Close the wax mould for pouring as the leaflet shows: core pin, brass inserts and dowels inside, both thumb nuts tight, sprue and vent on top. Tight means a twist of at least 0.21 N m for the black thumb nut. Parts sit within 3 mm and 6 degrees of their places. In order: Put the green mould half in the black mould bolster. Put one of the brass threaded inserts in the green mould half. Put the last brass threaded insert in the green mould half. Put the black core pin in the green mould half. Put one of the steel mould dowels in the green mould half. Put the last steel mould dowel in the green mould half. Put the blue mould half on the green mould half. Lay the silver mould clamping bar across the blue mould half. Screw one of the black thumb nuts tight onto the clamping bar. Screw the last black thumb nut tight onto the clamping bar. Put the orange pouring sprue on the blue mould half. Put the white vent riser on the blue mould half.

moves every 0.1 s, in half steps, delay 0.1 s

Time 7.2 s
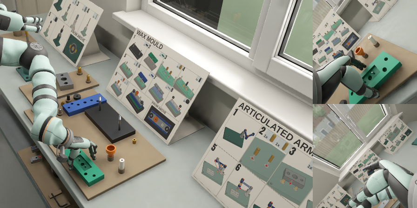C536 R425583444491518598592540501081t513490603i518589604m503590605e442566339 L460700436499600500425499433067t513500604i518421607m504420605e414636486

Lt500494500i500492498m500505500
Lt500494500m500505500
L498498500t500495500m500505500
Lt499500500m500505500
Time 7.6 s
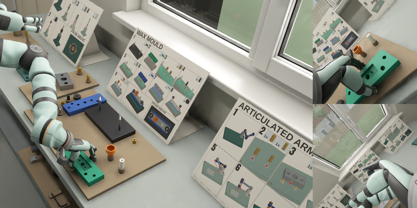C536 R425583444491518598592540501081t513490603i518589604m503590605e442566339 L460701436499600500426499433061t513494604i517416606m504426605e413637485

Lt500499500m499500500
Lt501486499i500509502m500504499
Lt502471495i500518503m500508498
L498496500t503462491i499525503m501513498
L498490502t502467491i499519501m501516497
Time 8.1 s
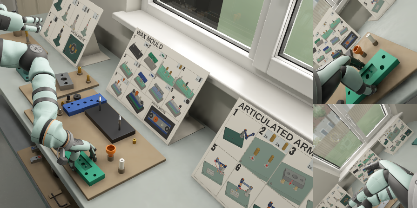C536 R425583444491518598592540501081t513490603i518589604m503590605e442566339 L460701436499600500425499433053t513489604i518421607m503426605e413637485

L500482504498502500500t502467490i499519500m501521497
L501460512t502466489i500519499m500521496
L504436522
L509424545502502500500i500516499m501519496
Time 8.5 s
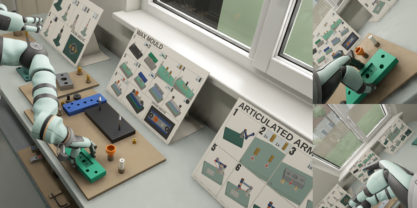C536 R425583444491518598592540501081t513490603i518589604m503590605e442566339 L460697437499600499425499434050t514489605i517426607m503426605e413635488

L513426565
L518434580500502500500
L522446588
L525458596500502498500
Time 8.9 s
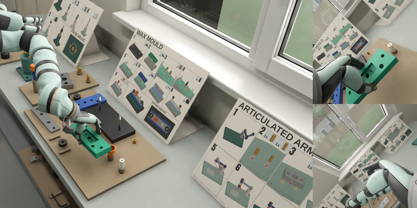C536 R425583444491518598592540501081t513490603i518589604m503590605e442566339 L464682450499600499424499435050t514488605i518426607m504426605e409625499

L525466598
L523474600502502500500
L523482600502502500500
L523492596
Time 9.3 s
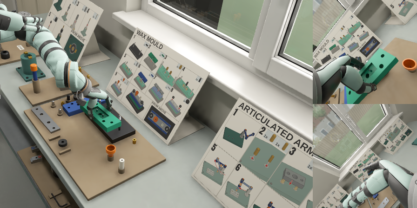C536 R425583444491518598592540501081t513490603i518589604m503590605e442566339 L469675472500600500423499436050t514488605i518426607m504426605e400621511

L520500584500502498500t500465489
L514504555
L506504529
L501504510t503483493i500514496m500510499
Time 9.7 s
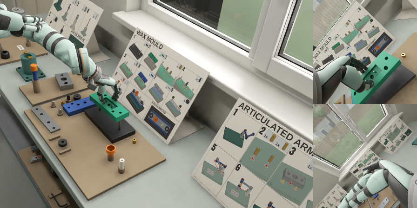C536 R425583444491518598592540501081t513490603i518589604m503590605e442566339 L474675490500600500422500437016t513466600i517436607m504440603e393621516

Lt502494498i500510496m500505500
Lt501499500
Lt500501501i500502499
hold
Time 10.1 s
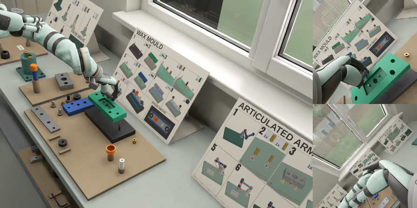C536 R425583444491518598592540501081t513490603i518589604m503590605e442566339 L475676491500600500422500437000t515452594i517446604m504449602e393621516

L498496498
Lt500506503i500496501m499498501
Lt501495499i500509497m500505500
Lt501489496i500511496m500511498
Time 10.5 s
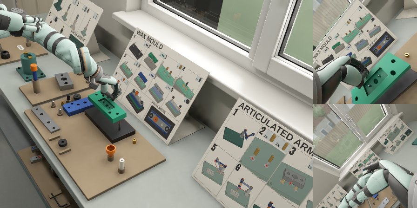C536 R425583444491518598592540501081t513490603i518589604m503590605e443566339 L475676491500600500422500437000t515453595i517446604m504449602e393621516

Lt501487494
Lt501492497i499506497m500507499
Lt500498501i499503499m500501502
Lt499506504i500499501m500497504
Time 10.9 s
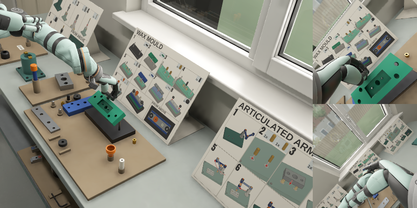C536 R425583444491518598592540501081t513490603i518589604m503590605e442566339 L474676491500600500422500437000t515451596i518447603m504459600e393621516

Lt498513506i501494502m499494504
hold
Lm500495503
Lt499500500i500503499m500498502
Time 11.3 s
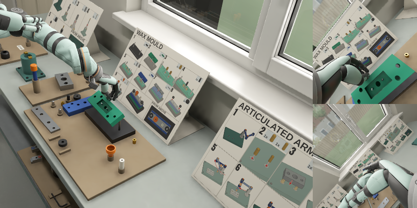C536 R425583444491518598592540501081t513490603i518589604m503590605e443566339 L475676491500600500422500437000t514460601i518442605m504459602e393621516

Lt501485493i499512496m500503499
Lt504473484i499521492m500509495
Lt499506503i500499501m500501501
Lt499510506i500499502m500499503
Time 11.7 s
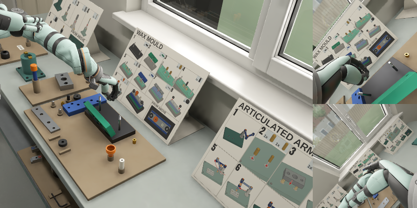C536 R425583444491518598592540501081t513490603i518589604m503590605e442566339 L475676491500600500422500437000t514451598i518448603m503461601e393621516

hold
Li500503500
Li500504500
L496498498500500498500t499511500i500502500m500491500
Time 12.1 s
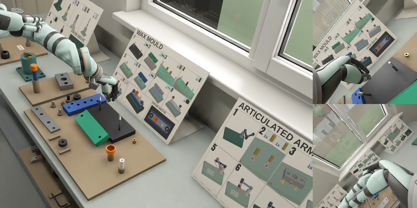C536 R425583444491518598592540501081t513490603i518589604m503590605e442566339 L475676491500600500422500437000t514462604i518448605m503458605e393621516

L494500496498502496500t499516500i500495500m500489500
L487502491495502488500t499520500i500489500m500481500
L477508484489504479500t500520500i500484500m500481500
L471514480486508473500t500520500i500482500m500480500
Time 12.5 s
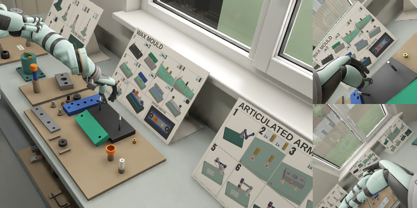C536 R425583444491518598592540501081t513490603i518589604m503590605e442566339 L473677490507600497422504438022t513478605i518442605m503444605e388623519

L468516478484508469500t500520500i500481500m500482500
L468516478482508469500t500518500i500484500m500483500
L468518478482508469500
L470522478484508467500i500495500
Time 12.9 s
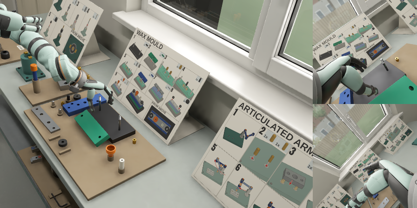C536 R425583444491518598592540501081t513490603i518589604m503590605e442566339 L467681485529594484420515442067t513501605i518420605m503422606e376630525

L470524478484508467500
L472524478482508469500
L471528480482508469500
L475530482482508467500
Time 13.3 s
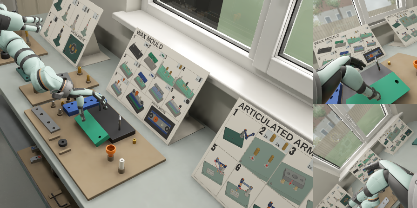C536 R425583444491518598592540501081t513490603i518589604m503590605e443566339 L462686480549582471422527444074t513505605i518417605m503418605e364640526

L481530487484506469500e453558487
L487526489488506475500
L492516493493504485500
L496508498497502492500
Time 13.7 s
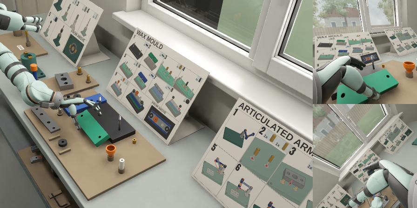C536 R425583444491518598592540501081t513490603i518589604m503590605e443566339 L458691478561569461425536445074t513505605i518417605m503418605e357649524

hold
hold
hold
hold
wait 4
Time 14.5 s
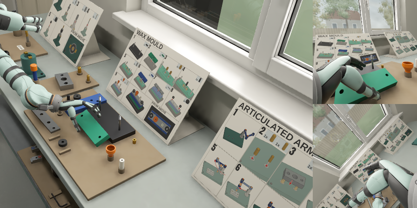C536 R425583444491518598592540501081t513490603i518589604m503590605e443566339 L458693477563566459426538445074t513505605i518417605m503418605e355651523

hold
hold
hold
L498496496
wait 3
L500500498t500496500i500504500m500503500
L502504500t500491501i500506501
L504510502t500499500i500501500m500502500
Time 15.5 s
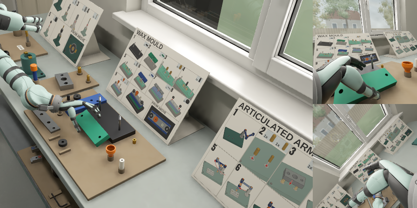C536 R425583444491518598592540501081t513490603i518589604m503590605e443566339 L458693477563566459426538445068t513501605i518421606m503420605e355652522

L504514504t500496500i500503500m500502500
L504516504t500484500i499511500m500506500
L504514502502500498500t500499500i500501500m500501500
L502510500t500504499
